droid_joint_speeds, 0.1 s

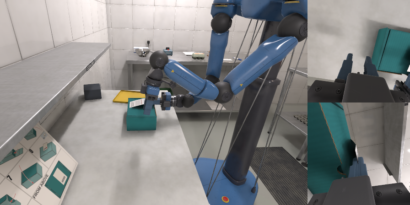R joints -29 -8 97 -91 -45 2, 558 -128 955, 96 -27 0, 0 0 100, 0. L joints -15 36 86 0 -111 -1, 636 67 1011, 19 -6 -98, -27 -96 0, 30. Torso joints 698. Base. Camera 872 739 1387, -33 -84 -43, -93 36 3

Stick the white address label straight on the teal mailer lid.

[0.02, -0.01, 0.00, -0.01, 0.02, 0.02, 1.00, -0.37, 0.14, -0.37, -0.08, 0.22, 0.34, 0.68, 0.000, 0.000, 0.000, 0.00]
